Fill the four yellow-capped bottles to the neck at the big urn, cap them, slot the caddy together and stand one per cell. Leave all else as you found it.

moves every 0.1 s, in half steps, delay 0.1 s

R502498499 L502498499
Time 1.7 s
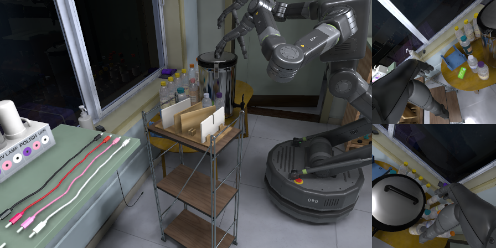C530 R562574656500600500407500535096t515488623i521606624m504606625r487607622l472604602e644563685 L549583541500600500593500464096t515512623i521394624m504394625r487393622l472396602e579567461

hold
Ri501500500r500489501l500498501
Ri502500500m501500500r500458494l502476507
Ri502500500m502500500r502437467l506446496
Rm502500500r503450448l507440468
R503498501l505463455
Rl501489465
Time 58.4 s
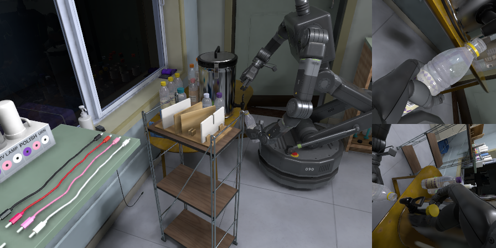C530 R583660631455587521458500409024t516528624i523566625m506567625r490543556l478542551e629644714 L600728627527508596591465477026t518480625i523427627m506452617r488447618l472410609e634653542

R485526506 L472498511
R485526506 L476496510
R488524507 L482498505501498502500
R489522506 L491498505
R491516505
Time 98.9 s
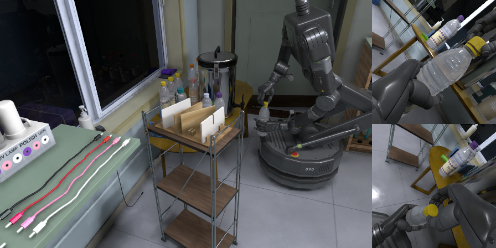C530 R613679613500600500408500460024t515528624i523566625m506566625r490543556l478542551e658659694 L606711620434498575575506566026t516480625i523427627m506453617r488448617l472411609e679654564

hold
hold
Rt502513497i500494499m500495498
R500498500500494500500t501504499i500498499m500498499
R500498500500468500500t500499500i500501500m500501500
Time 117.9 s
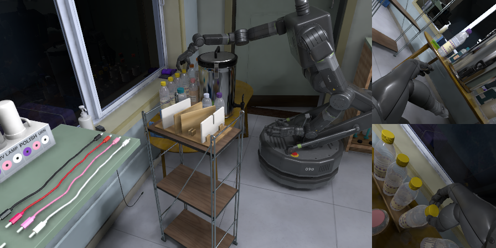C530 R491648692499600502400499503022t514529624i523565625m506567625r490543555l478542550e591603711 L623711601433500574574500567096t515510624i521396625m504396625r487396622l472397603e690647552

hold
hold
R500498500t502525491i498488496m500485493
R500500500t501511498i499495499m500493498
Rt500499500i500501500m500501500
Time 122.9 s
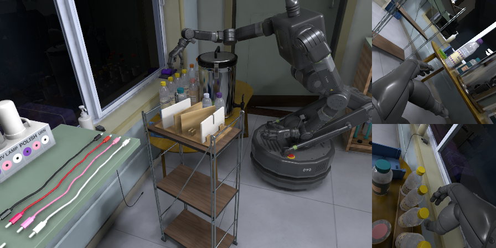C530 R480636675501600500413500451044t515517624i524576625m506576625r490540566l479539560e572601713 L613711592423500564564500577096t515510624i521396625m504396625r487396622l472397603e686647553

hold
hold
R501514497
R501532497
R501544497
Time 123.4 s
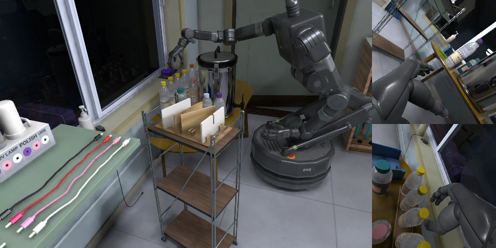C530 R480637675500600500413500451044t515517624i524576625m506576625r490540566l479539560e572602713 L613711592423500564564500577096t515510624i521396625m504396625r487396622l472397603e686647553

R499542498
R501536497
R502530499
R502518499
hold
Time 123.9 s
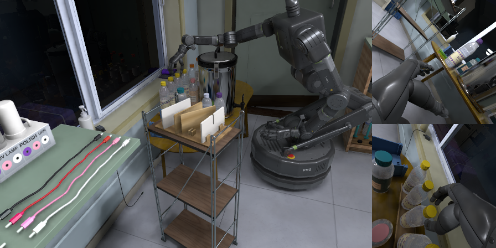C530 R479647675500600500413500451044t515517624i524576625m506576625r490540566l479539560e573606712 L613711592423500564564500577096t515510624i521396625m504396625r487396622l472397603e686647553

hold
hold
Rt500505500i500495500m500495500
Rt500511500i500489500m500489500
Rt500511500i500489500m500488500
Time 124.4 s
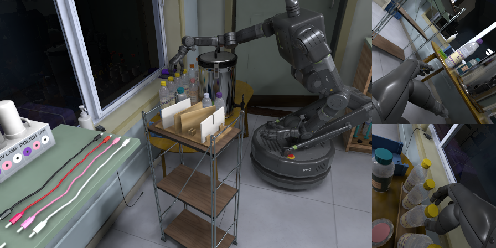C530 R479648675500600500413500451044t515517624i524576625m506576625r490540566l479539560e573607712 L613711592423500564564500577096t515510624i521396625m504396625r487396622l472397603e686647553

Rt500510500i500489500m500488500
Rt500499500i500498500m500500499
Rt501512496i499497498m499496497r500501498l500500499
Rt502526491i498492497m499491495r500500497l501500497
Rt503533487i497487495m499486494r500500497
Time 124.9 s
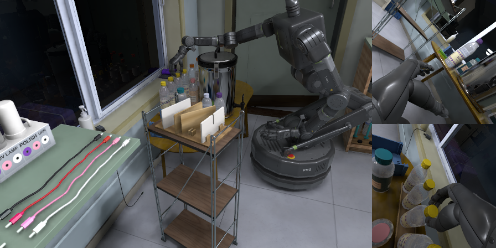C530 R479648675500600500413500451025t515525624i524565625m506566625r490540566l478539559e573607712 L613711592423500564564500577096t515510624i521396625m504396625r487396622l472397603e686647553

R502488499t503529489i498485495m500485494r500500497l501501497
R502472499t503529489i498483495m500483494r500500497
R502450499501498502500r500500497l500500498
R504432500t502530488i497484495r500500497l500500498
R504416500500496500500
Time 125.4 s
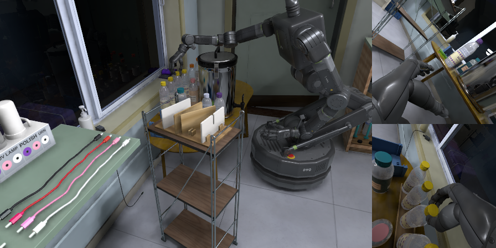C530 R479644675500600500413500451022t516528624i525565625m506565625r490540561l479540555e573605712 L613711592423500564564500577096t515510624i521396625m504396625r487396622l472397603e686647553

R507400501499494498500r500501497l500501498
R508388502500492500500
R510378502500492500500e487440505
R511376503500492500500m499484493r499501499l500501498e487434500
R511374503500490500500e486432494
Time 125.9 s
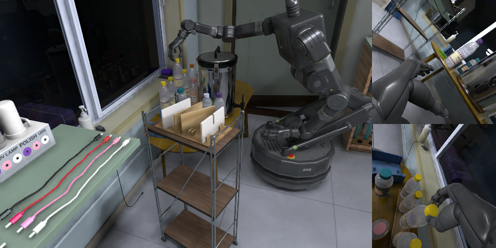C530 R481620675500600500415500447022t515528624i524565625m506565625r490541557l479541552e570595714 L613711592423500564564500577096t515510624i521396625m504396625r487396622l472397603e686647553

R514378504500490500500
R518386504500488500500r500501499
R532400508500486500500
R550416514500482500500
R572440521500478500500
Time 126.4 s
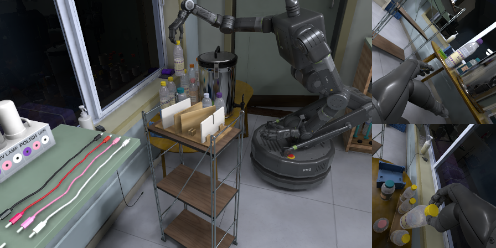C530 R484595676500600500420500440022t515528624i524565625m505565625r490542556l478542551e568580713 L613711592423500564564500577096t515510624i521396625m504396625r487396622l472397603e686647553

R591460526500474500500
R606480530501470497500
R614490532501468497500e552522572
R619496532499468498500
R623496535499466498500
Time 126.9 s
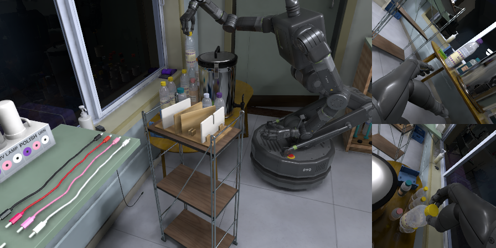C530 R506583683500600500436500423022t515528624i524565625m505565625r490542556l478542551e576582726 L613711592423500564564500577096t515510624i521396625m504396625r487396622l472397603e686647553

R623496535499466498500
R622496533499466498500
R621496531499466498500
R623496532501466497500
R623496532501468497500
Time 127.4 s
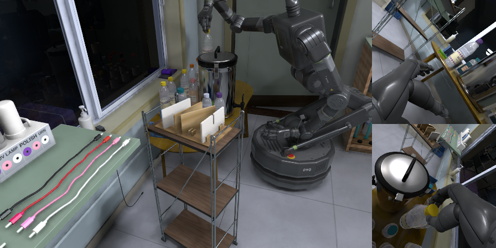C530 R535583691499600500459500409022t515528624i524565625m505565625r490542556l478542551e591587741 L613711592423500564564500577096t515510624i521396625m504396625r487396622l472397603e686647553

R621496531501468497500e584494551
R616498527499466498500
R612500520499466498500
R603506502499464498500
R589514480501462497500
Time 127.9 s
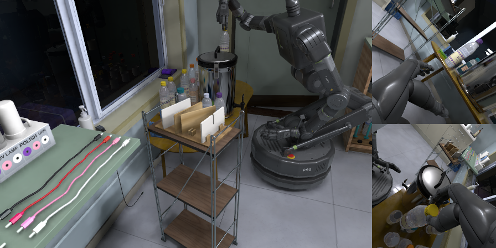C530 R561582697499600500483500401022t515528624i524565625m505565625r490542556l478542551e611586752 L613711592423500564564501577096t515510624i521396625m504396625r487396622l472397603e686647553

R572522453501462497500
R560530430499460498500
R549536413499458498500
R543538402499458498500t501530488r500501500
R539540398499458498500
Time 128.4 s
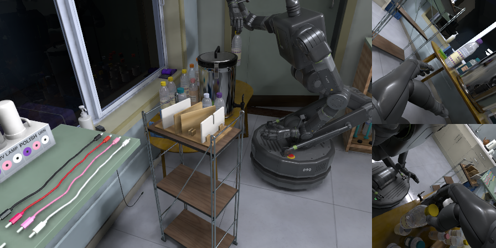C530 R581588686499600501518501402022t515528624i524565625m505565625r490542556l478542551e613587753 L613711592423500564564501577096t515510624i521396625m504396625r487396622l472397603e686647553

R539540398499458498500
R540538400499458498500e410532437
R541538399500458500500
R541540399500458500500
R541540399500458500500
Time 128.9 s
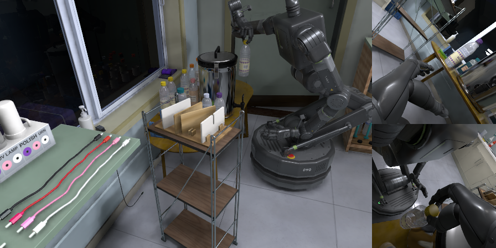C530 R590598662500600501552501414022t514528624i524565625m505566625r490543556l478542551e591596738 L613711593423500564564500577096t515510624i521396625m504396625r487396622l472397603e686647553

R541542402497460499500
R540544404497464499500
R537554412498472501500
R536566422500482500500
R532578436
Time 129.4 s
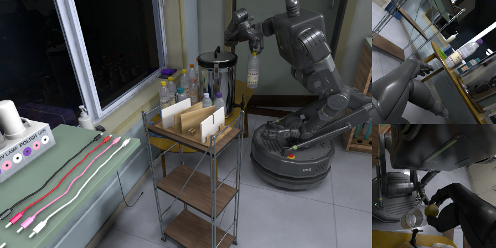C530 R600610638500600501576501435022t514528624i524565625m505566625r490543556l478542551e573605713 L613711592423500564564500577096t515510624i521396625m504396625r487396622l472397603e686647553

R529594448498506501500
R526604459498518501500
R524612465498524501500
R521612466498528501500
R517606468498530501500
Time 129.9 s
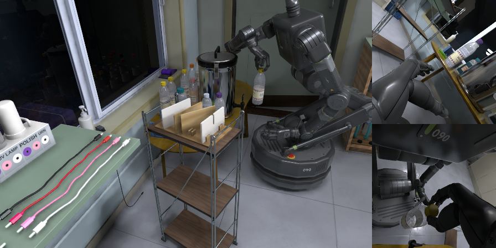C530 R606633625500600501572501431022t514528624i524565625m505566625r490543556l478542551e577620706 L613711592423500564564500577096t515510624i521396625m504396625r487396622l472397603e686647553

R512596471498532501500t504530488m500483492
R505584470498534501500
R498572471498538501500
R493558470500540500500
R489550472500542500500
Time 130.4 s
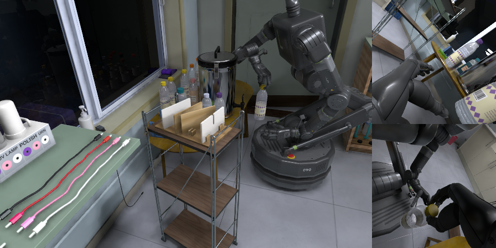C530 R609655617500600500552500414022t515528624i524565625m506565625r490543556l478542551e589633708 L613711592423500564564500577096t515510624i521396625m504396625r487396622l472397603e686647553

R487544471498542501500
R487542471498542501500
R486542469498542501500
R490532476500534500500
R493516488
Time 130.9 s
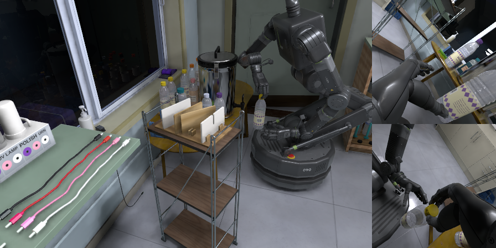C530 R606667610500600500519500402022t515528624i524565625m506565625r490543556l478542551e599641707 L613711592423500564564500577096t515510624i521396625m504396625r487396622l472397603e686647553

hold
hold
hold
hold
hold
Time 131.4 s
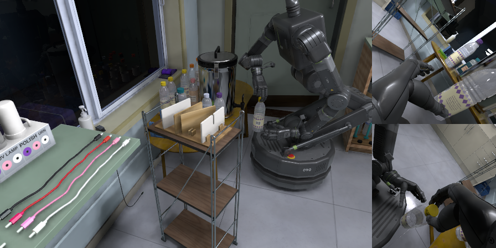C530 R605669608500600500511500401022t515528624i524565625m506565625r490543556l478542551e601643706 L613711592423500564564500577096t515510624i521396625m504396625r487396622l472397603e686647553

R498500501
hold
R498500501500502500500
hold
hold
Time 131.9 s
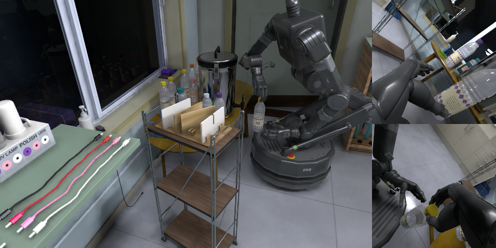C530 R605669608500600500511500401022t515528624i524565625m506565625r490543556l478542551e601643706 L613711592423500564564500577096t515510624i521396625m504396625r487396622l472397603e686647553

R496516488500516500500
R491532478500530500500
R489538472500538500500
R489534474500536500500
R491530478499532503500
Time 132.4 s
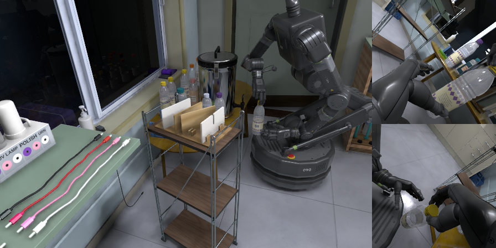C530 R603674605500600500495500400022t515528624i524565625m506565625r490543556l478542551e606647704 L613711592423500564564500577096t515510624i521396625m504396625r487396622l472397603e686647553

R491524482499526503500
R494514489
R498506496500506500500
R500500500
hold
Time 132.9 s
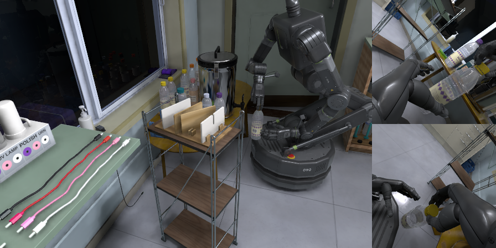C530 R601679602499600500477500403022t515528624i524565625m506565625r490543556l478542551e612651700 L613711592423500564564500577096t515510624i521396625m504396625r487396622l472397603e686647553

hold
B496499495
B487498481
B475496463
B468495453
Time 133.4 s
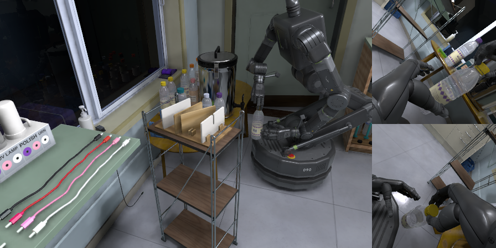C530 R603680603500600500475500403022t515528624i524565625m506565625r490543556l478542551e616651702 L614711594424500565565500576096t515510624i521396625m504396625r487396622l472397603e687647553

B469495455
B479497470
hold
hold
hold
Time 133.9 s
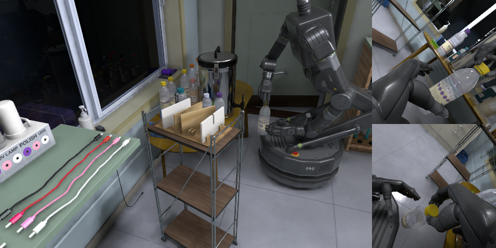C530 R615679614499600500463500407022t515528624i524565625m506565625r490543556l478542551e639651710 L624711603433500574574501567096t515510624i521396625m504396625r487396622l472397603e690647553

hold
hold
hold
hold
hold
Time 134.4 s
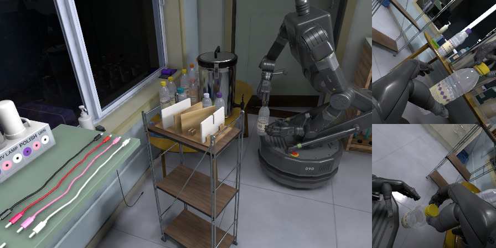C530 R613679613500600500463500407022t515528624i524565625m506565625r490543556l478542551e638651709 L623711602433500574574500567096t515510624i521396625m504396625r487396622l472397603e690647553

L480500517t500496501i500506501m500504500r500504500l501503502
L461500537500502500500t500491501i500511501m500510500r500510500l501508504
L442498558t500487500i500512500m500512500r500512500l501509504
L439498564t500497501i500499500m500499500r500505500l500504502
Rt502530489i497484494 L442498562t500491501i500502500m500501500r500504500l500503501
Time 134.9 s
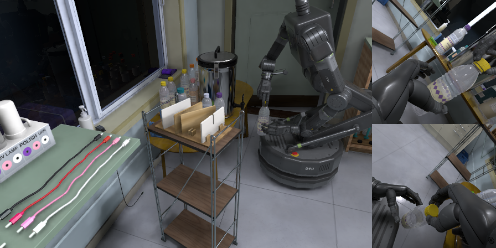C530 R614679613500600500463500407022t515528624i524565625m506565625r490543556l478542551e638651709 L619711607433500575575500567084t515503625i521406626m504403625r487403622l472403606e687650556

L453500552t500499499m500504500
L467500536t500502499i500502499m500505500l500502501
L480498522t500503499i500501499m500504500
L491500509t500498500m500501500
Lt501489501i500504501m500503500
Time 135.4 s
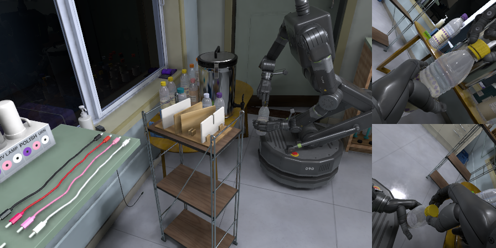C530 R613679613500600500463500407022t514527624i523565625m506565625r490543556l478542551e638651709 L607711620434500575575501566076t515500625i521409625m504409625r488409622l472407608e682653564

Lt501481500i499508501m500505500
Lt501483499i499509500m500505499
Lt500508499i500497499m500498500
L500498500t501497500i501508500m500506501r499508500
Lt503484499i502504501m499504502r497507501
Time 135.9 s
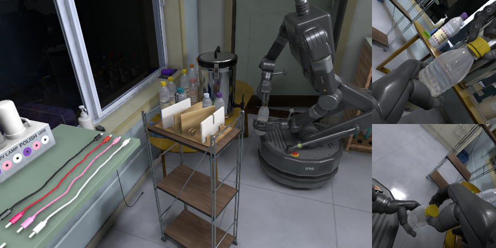C530 R613679613500600500463500407022t514527624i523565625m506565625r490543556l478542551e638651709 L607711620434500575575501566056t516486625i520416626m504414625r488409622l472407608e682653564

Li503504501m499508499r497508500
Lt502488500i501504501m499508499r498508499l500502501
Lt500493500i501504501m500508499r499508499l501504502
Lm500508498r500507500
Lt500492499i501505500m501508498r500506500
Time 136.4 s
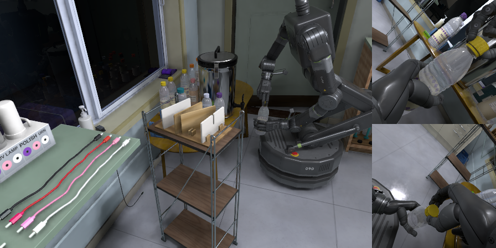C530 R613679613499600500463500407022t514528624i523565625m506565625r490543556l478542551e638651709 L607711620434500575575501566043t517480625i523421627m503423625r485420621l472406608e682653564

Li500505500m501508498r500506500l501501500
Lm500507498r500506500
hold
hold
Lm500504501r502504500l502503501
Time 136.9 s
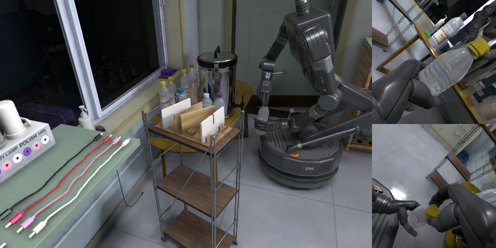C530 R613679613500600500463500407022t514528624i523565625m506565625r490543556l478542551e638651709 L607711620433500575575501567037t517481625i524425627m504435622r485430622l472410609e682653564

Lm501506498r501506499
Rt504531488m500484493 Lm501507497r501507499l501502500
Lm501507496r500507498l500501500
Lm500507496r500507498
Li500502500m500506497r500507498
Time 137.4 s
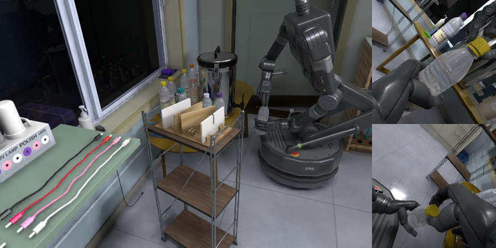C530 R613679613500600500463500407022t514528624i523565625m506565625r490543556l478542551e638651709 L607711620433500575575501567035t517482625i523425627m504439621r487436621l473412609e682653564

Li500503500r500507498l501499500
hold
hold
R500498500500488500500 L501498502501516497500i500502500
R500498500500476500500 L505498504501530497500i500503500
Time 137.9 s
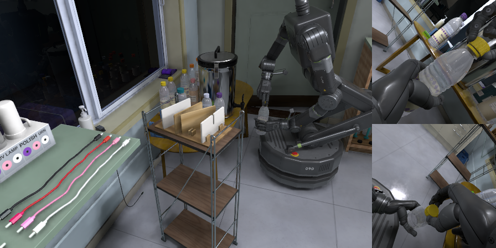C530 R613679613500600501463500407022t514528624i523565625m506565625r490543556l478542551e638651709 L607711620433500575575501567034t517482625i523427627m504440621r486438620l472412610e682653564

R500498500500462500500 L506498503502540499500i500504500
R502500499499452498500 L506500503502542499500l501500500
R502500499499440498500t496530488m500486493 L506500503502542499500i500503500
R500498500499430498500t492529488i499482494m500487494 L506498503501542497500i500502500
R501498502500414500500t489529489i499481494 L506498503501542497500
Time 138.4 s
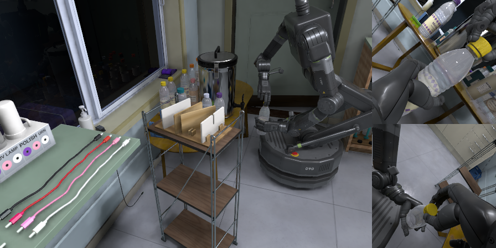C530 R613679613500600501489501401021t524528624i522566625m506563625r490543556l478542551e628646711 L609711622454500589589501546033t517483625i524428628m504442620r486439620l472412609e676653552

R501498502500400500500t487528489 L508498502499544498500t500491500m500502499
R503498501499392498500t486528488 L507500501502544499500t500492500i500502500m500504498
R501496502501390497500t485528488 L508498498502544499500
R500498500501392497500 L508498498502544499500i500503500m500504497
R500496500500396500500t503529489i498486495m499483492 L511498499500544500500t499492499
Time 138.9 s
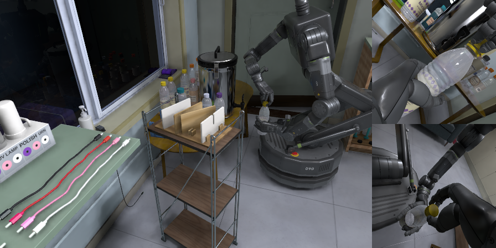C530 R613679613499600500567501426022t510528623i524564625m506566625r490543556l478542551e609635704 L612711623489500599599500511031t518483625i524428628m504445619r486442619l472411609e664653540

R500496500500404500500t508529490i498488496m499482492 L509498500500542500500
R500496500500420500500t510529490 L509498500500542500500
R500498500500452500500 L509498500500540500500
Rt507531489m499484493 L508498498500540500500
R501498502501496502500 L508498498500540500500
